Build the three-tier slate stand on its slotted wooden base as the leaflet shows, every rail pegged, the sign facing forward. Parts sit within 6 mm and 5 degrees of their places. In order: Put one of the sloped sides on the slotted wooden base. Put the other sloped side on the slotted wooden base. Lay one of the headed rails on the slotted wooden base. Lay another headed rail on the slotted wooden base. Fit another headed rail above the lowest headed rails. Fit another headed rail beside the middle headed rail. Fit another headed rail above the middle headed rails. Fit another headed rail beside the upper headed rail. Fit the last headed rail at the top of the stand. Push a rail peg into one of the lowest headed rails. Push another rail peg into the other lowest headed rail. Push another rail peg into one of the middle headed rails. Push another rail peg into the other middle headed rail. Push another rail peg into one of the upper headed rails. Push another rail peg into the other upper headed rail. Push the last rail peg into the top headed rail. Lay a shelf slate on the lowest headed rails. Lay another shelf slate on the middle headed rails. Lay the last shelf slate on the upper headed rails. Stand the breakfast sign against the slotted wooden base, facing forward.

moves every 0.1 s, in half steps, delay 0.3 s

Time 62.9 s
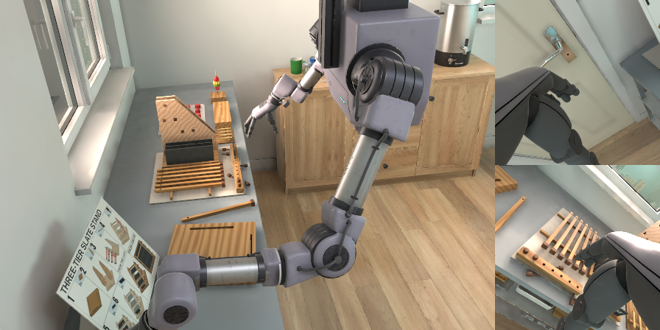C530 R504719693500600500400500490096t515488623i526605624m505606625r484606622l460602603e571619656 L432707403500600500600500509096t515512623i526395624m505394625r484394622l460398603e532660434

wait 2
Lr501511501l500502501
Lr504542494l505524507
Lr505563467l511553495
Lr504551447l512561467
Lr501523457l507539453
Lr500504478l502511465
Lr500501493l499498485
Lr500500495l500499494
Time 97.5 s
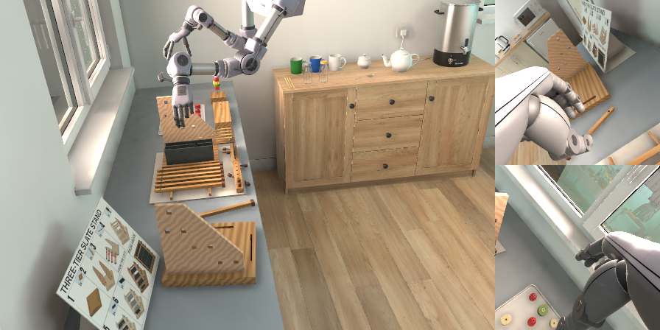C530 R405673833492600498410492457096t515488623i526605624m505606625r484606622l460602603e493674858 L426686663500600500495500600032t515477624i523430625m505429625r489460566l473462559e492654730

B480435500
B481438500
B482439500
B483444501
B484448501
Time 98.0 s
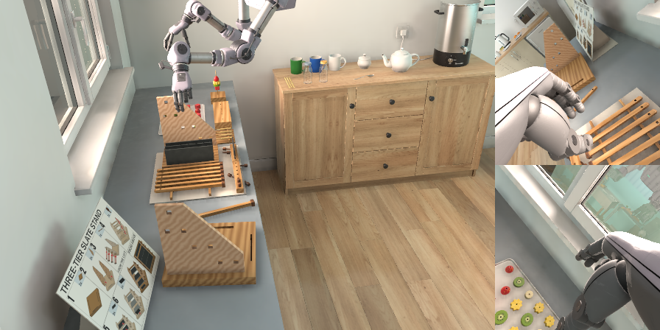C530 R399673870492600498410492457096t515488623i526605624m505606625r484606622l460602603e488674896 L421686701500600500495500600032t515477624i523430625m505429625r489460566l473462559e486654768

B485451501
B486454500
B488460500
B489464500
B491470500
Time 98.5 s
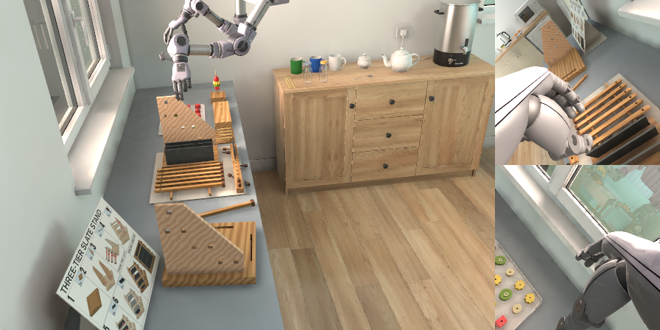C530 R395673900492600499410492457096t515488623i526605624m505606625r484606622l460602603e483674926 L417687730500600500495500600032t515477624i523430625m505429625r489460566l473462559e482654799

B493475500
B494481500
B496486500
B497492500
hold
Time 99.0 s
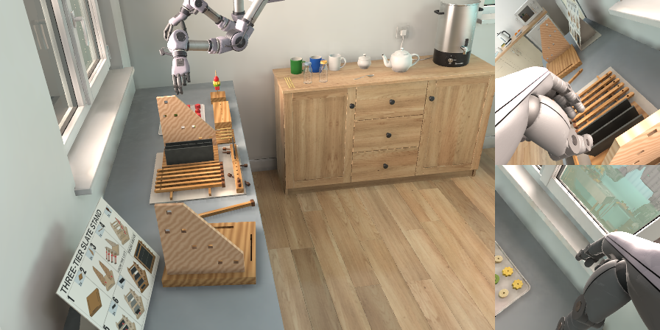C530 R392673917492600498410492457096t515488623i526605624m505606625r484606622l460602603e480674945 L415687747500600500495500600032t515477624i523430625m505429625r489460566l473462559e479654817

hold
hold
hold
hold
L497518507500498500500t500499500i500501500m500501500
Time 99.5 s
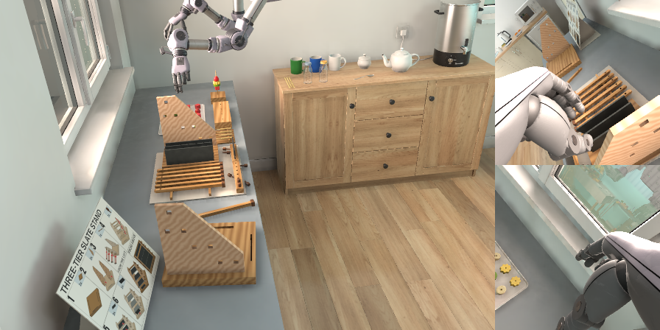C530 R392673920492600498410492457096t515488623i526605624m505606625r484606622l460602603e480674949 L414687750500600500495500600032t515477624i523430625m505429625r489460566l473462559e479654821

L492538516500496500500t500496500i500504500m500504500
L491558522502494501500
L492566521t501490498i500504499m500504499r500500499l500500499
L495564513500498500500t500501500i500500501m500500501r500500501l500501500
L499554504t500496499i500502500m500502500r500501500
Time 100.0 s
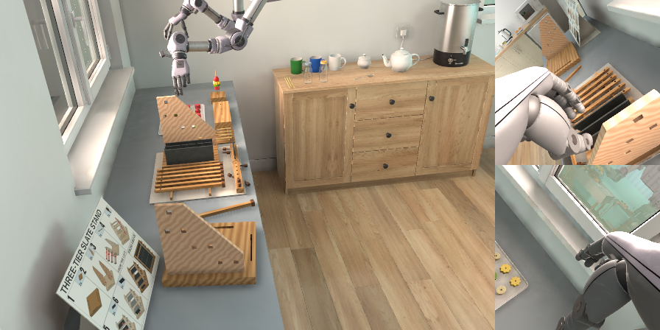C530 R392673920492600498410492457096t515488623i526605624m505606625r484606622l460602603e480674949 L413692752500600500493500600028t515475624i522432625m505431625r489460566l473462559e479655823

L500542500t501485496i499508498m500508497r500500498l500500498
L502528501t500499500i500502499m500502499r500500499l500499500
L500516500t500506502i500498501m500498501r500500501
Lt499511503i500495502l500500502
Lt500506501i500497501r500500501
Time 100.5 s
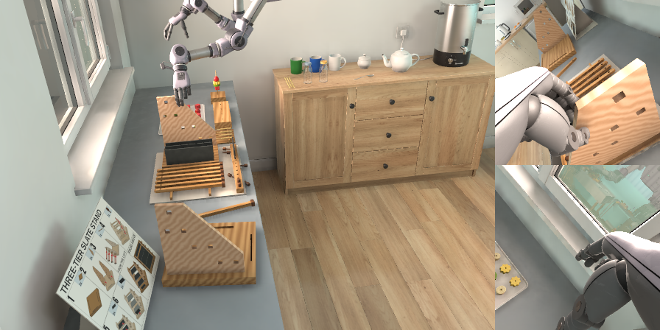C530 R392673920492600498410492457096t515488623i526605624m505606625r484606622l460602603e480674949 L412706755500600500491500600011t516464622i522438624m505438623r489460565l473463558e478655825

hold
hold
Lt500499500
Lt500498500i500502500m500502500
L501500503t500495500i499506500m500505500
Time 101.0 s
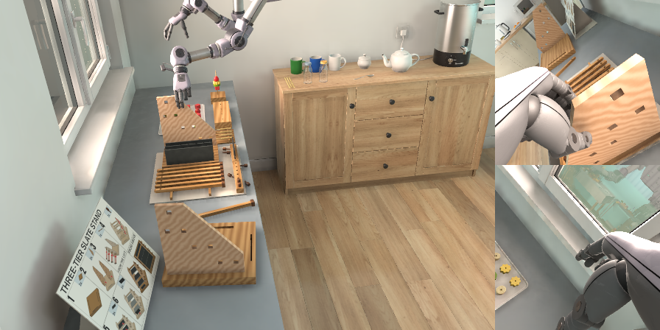C530 R392673920492600498410492457096t515488623i526605624m505606625r484606622l460602603e480674949 L412707755500600500491500600025t515473624i522433626m505434625r489460566l473462560e479655825

L500500504m500505500
Lt500496500i499506500m500505500
Lt500496500i499506500m500505500
Li499506500m500505500
Lt500496500i499507499m500505500
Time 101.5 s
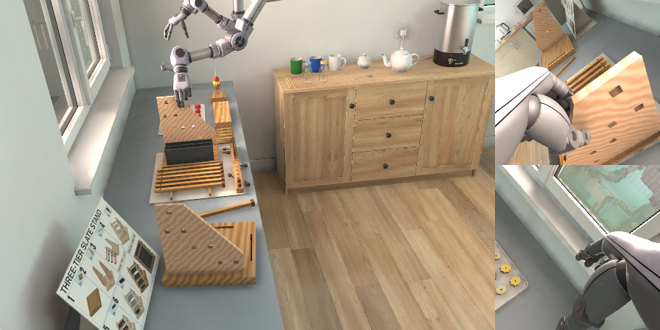C530 R392673920492600498410492457096t515488623i526605624m505606625r484606622l460602603e480674949 L412707755500600500491500600015t515469624i522439626m505438625r489460566l473462560e479656825

Lt500501500i500501499m500506500
Lt501484495i499509497m500507497r500500499l500500499
Lt504467485i499516493m500513492r500500497l500500497
Lt506456475i498522489m500518487
Lt506458476r500500497
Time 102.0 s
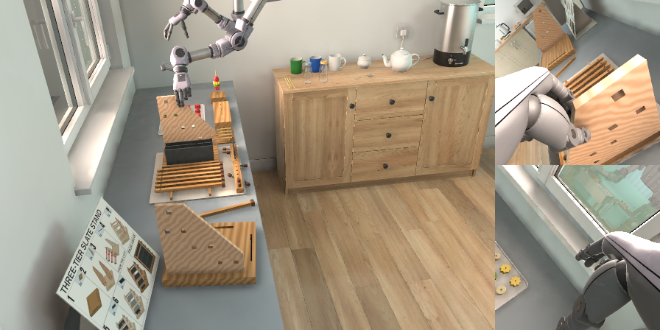C530 R392673920492600498410492457096t515488623i526605624m505606625r484606622l460602603e480674949 L412707755500600500491500600009t515469625i521444625m505445626r489460566l473462560e479656825

L500500500i498523489m500520488r500500497l500500498
Lt507459477l500500498
L500498500r500500497l500500498
L500484500r500499497l500500498
L500464500
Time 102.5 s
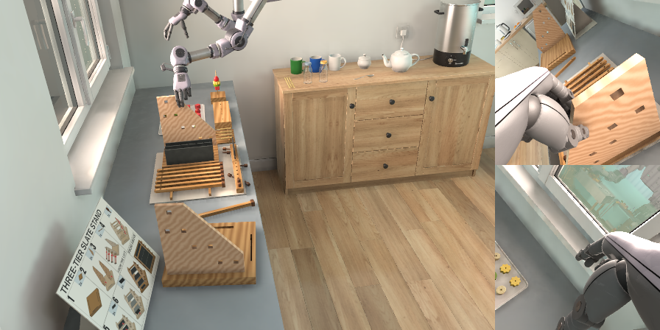C530 R392673920492600498410492457096t515488623i526605624m505606625r484606622l460602603e480674949 L412707755500600500491500600005t514465624i521444625m505444625r489460562l473462556e479656825

L501434496r500499497l500499498
L504416491500502500500
L516410476500508500500
L526408461500512500500i498524488r500499499l500499498
L532410455500514500500
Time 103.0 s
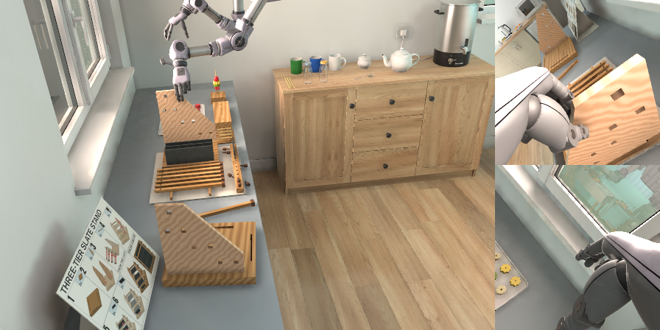C530 R392673920492600498410492457096t515488623i526605624m505606625r484606622l460602603e480674949 L413700755500600500491500600005t515465624i521445626m505444625r488459558l473462554e479656825

L532412456500514500500
L524434464501512498500
L516452474501508498500
L509474488
hold
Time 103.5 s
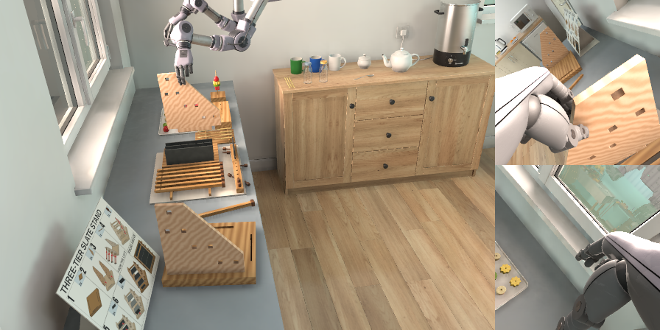C530 R392673920492600498410492457096t515488623i526605624m505606625r484606622l460602603e480674949 L419677746500600500501500600005t515465624i521444626m505444625r488458556l472461551e482655817

L500498500
hold
hold
hold
B501502500
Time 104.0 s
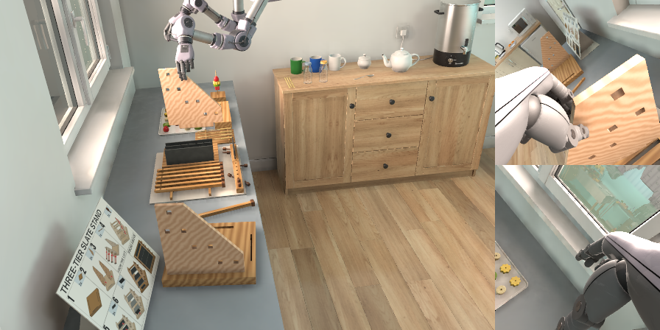C530 R392673920492600498410492457096t515488623i526605624m505606625r484606622l460602603e480674949 L422671743500600500505500600005t515465624i521444626m505444625r488458556l472461551e483654813

B505506502
B510513504
B515520505
B520527507
B525534509
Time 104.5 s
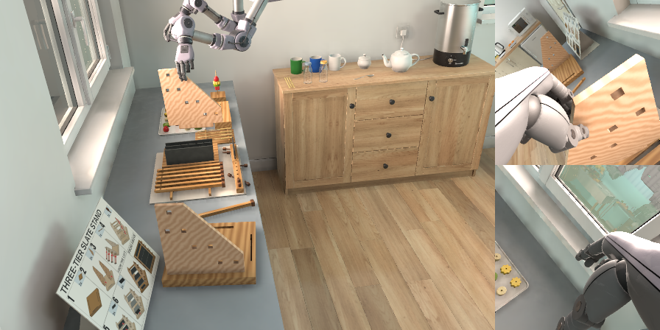C530 R392673919492600498410492457096t515488623i526605624m505606625r484606622l460602603e480674948 L422671742500600500505500600005t515465624i521444626m505444625r488458556l472461551e483654812

B529540510
B532544511
B536548512
B538551513
B540555514
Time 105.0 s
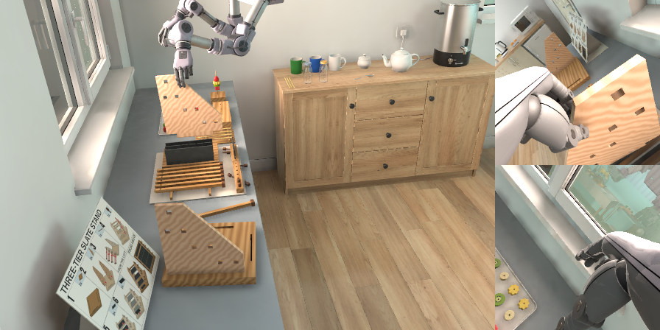C530 R388673897492600498411492454096t515488623i526605624m505606625r484606622l460602603e475674928 L422671721500600500502500600005t515465624i521444626m505444625r488458556l472461551e482654793

B542557515
B543558516
B543559516
B541557515
B540555514
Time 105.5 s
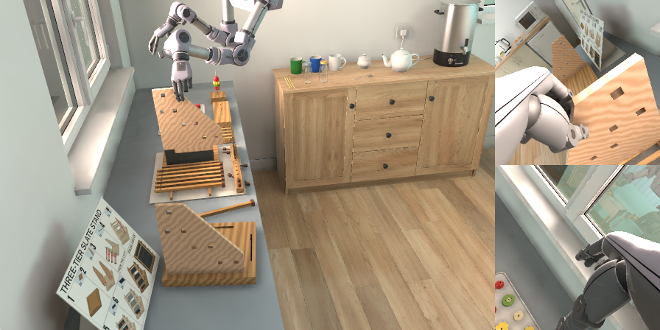C530 R382673853492600498414492449096t515488623i526605624m505606625r484606622l460602603e467674893 L426671678500600500496500600005t515465624i521444626m505444625r488458556l472461551e481654757

B539553513
B538551513
Lt508460477m500521487r500499500l500499500 B535547513
B531542511
B526536509
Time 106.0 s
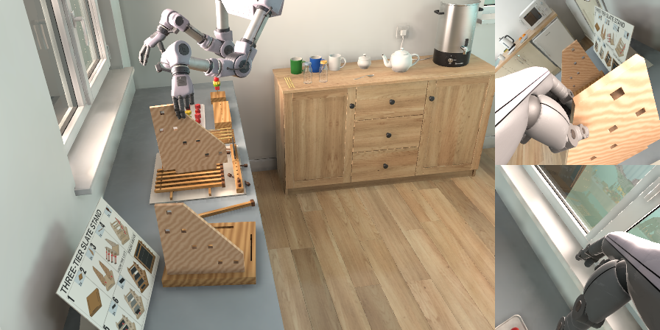C530 R378673809493600497417492445096t515488623i526605624m505606625r484606622l460602603e461674853 L431671638500600500491500600005t515465624i521444626m505444625r488458556l472461551e482654719

B522530508
B517523506
B512516504
B507509503
hold
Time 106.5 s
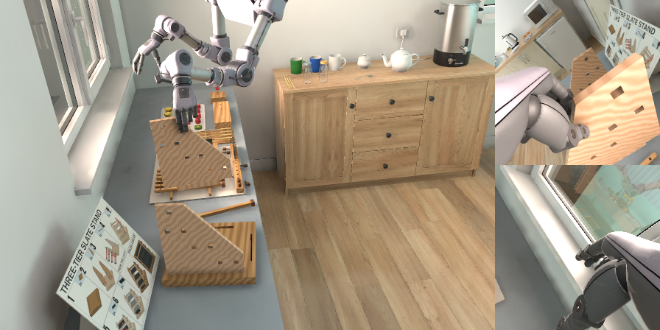C530 R377673780493600497419492442096t515488623i526605624m505606625r484606622l460602603e458674825 L437671610500600500487500599005t516465624i521444626m505445625r488457556l472460551e485654692

hold
hold
hold
hold
L506512490500504500500
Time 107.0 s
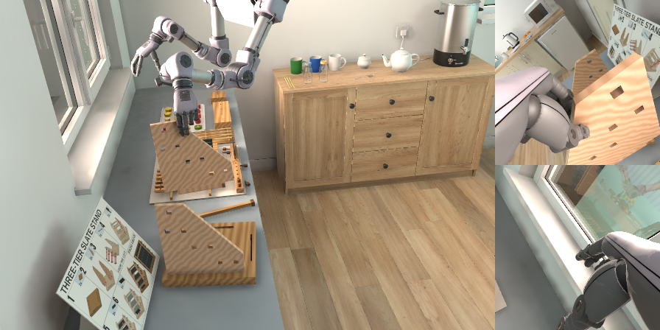C530 R377673775493600497419492441096t515488623i526605624m505606625r484606622l460602603e458674819 L438671606500600500487500599005t516465624i521444626m505445625r488457556l472460551e485654686

L512528479500506500500
L522546465500510500500
L527556457500514500500
L530564456500514500500
L527560457499514502500
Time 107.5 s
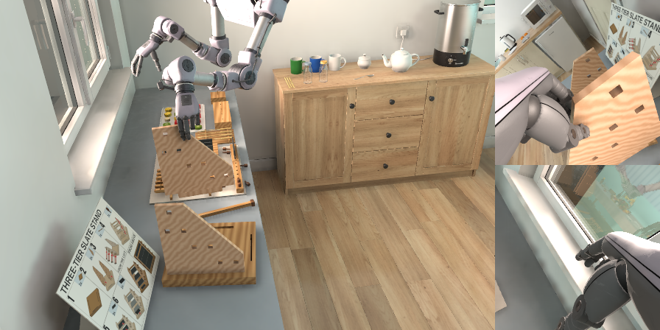C530 R377673775493600497419492441096t515488623i526605624m505606625r484606622l460602603e458674819 L439675603500600500490500599005t516465624i521444626m505445625r488457556l472460551e487654685

L522548464499510502500
L516532474499508502500
L507514488
hold
hold
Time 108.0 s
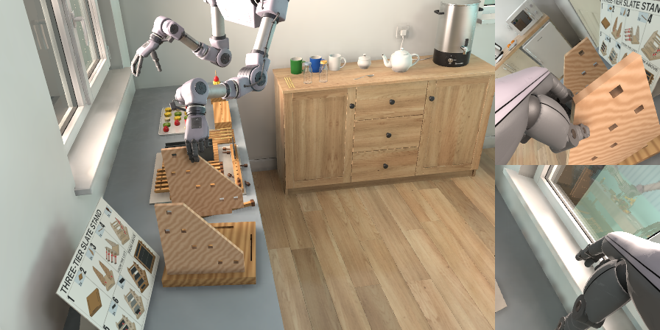C530 R377673775493600497419492441096t515488623i526605624m505606625r484606622l460602603e458674819 L446689593500600501500499600005t516465624i521444626m505445625r488457556l472460551e497655680

hold
hold
L501502498
L499506497498502499500
L499510497498504499500
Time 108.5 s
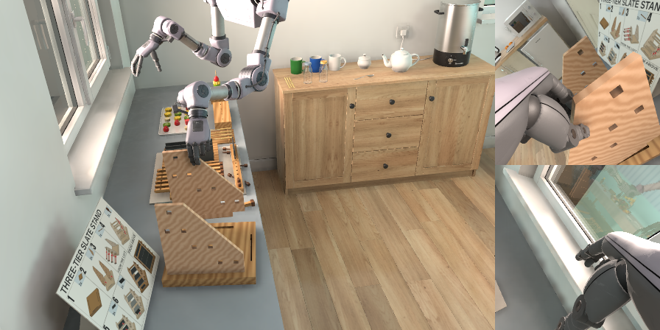C530 R377673775493600497419492441096t515488623i526605624m505606625r484606622l460602603e458674819 L447692592500600500502500600005t516465624i521444626m505445625r488457556l472460551e498656680

L500514500500504500500t506460478i498525487
L500518500501504498500
L501520498501504498500
L499516497500504500500
L501516498
